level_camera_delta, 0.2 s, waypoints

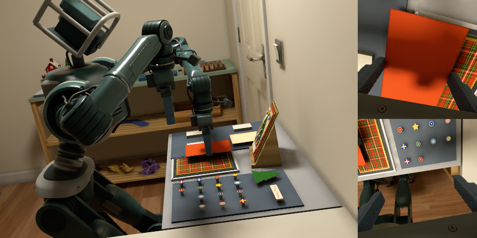R -68 293 1000, -1 100 2, 6 2 -100, 110. L 23 492 1231, -1 100 0, 0 0 -100, 99. Base. Camera 535, -4 30 95, 99 15 0

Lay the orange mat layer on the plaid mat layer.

R500500500 L497499486500500500495 B500500500
